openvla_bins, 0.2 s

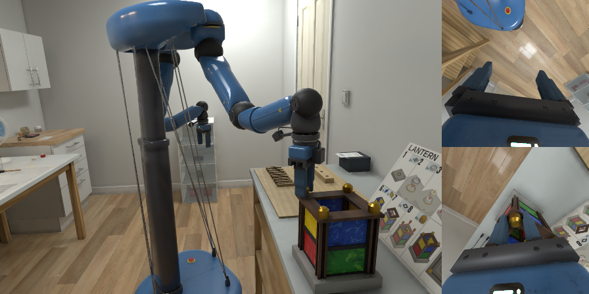R 219 110 779, 4 97 24, 63 -21 75, 33. L -102 -20 1809, 5 97 24, -51 -18 84, 94. Base. Camera 512, -5 -97 -24

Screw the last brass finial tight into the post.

128 128 128 125 48 108 90 128 128 128 128 128 128 255 128 128 128
